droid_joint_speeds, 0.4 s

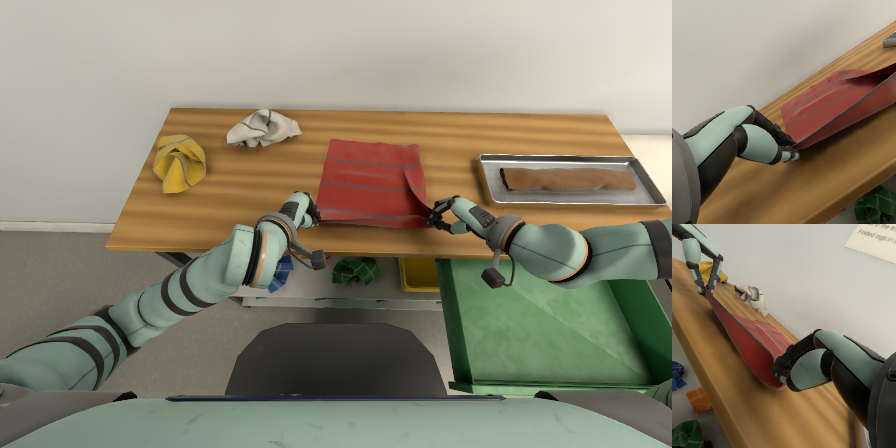R joints 80 88 -120 139 -32 -41 147, 372 -195 897, 23 40 -89, 85 37 38, 0, tips 11 40 101, 19 40 103, 3 45 105. L joints 24 29 -48 138 143 102 -145, 382 41 899, 24 -31 -92, -97 3 -26, 0, tips 13 -31 106, 18 -42 106, 4 -37 105. Torso joints 249. Base. Head 0 55. Camera 124 -1 1356, 47 0 -88, 0 -100 0

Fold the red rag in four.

[-0.23, -0.03, 0.09, 0.00, -0.09, -0.09, 0.00, 1.00, 0.000, 0.000, 0.000, 0.000, 0.000, 0.000, 0.000, 0.000, 0.000, -0.13, 0.01, -0.07, 0.00, -0.08, -0.12, 0.07, 1.00, 0.000, 0.000, 0.000, 0.000, 0.000, 0.000, 0.000, 0.000, 0.000, 0.000, 0.000, 0.000, 0.000, 0.00, 0.00]
